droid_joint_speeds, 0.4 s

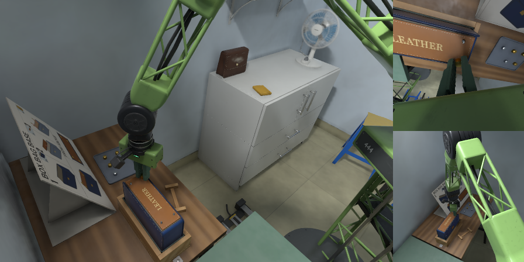R joints 4 54 102 0 24 113, 875 -52 147, 0 0 -100, 89 -46 0, 14. Torso joints 816. Base. Camera 810 445 730, -13 -77 -62, -99 8 9

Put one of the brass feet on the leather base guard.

[0.00, 0.00, 0.00, -0.01, 0.00, 1.56, 1.00, 0.000, 0.000, 0.000, 0.000]
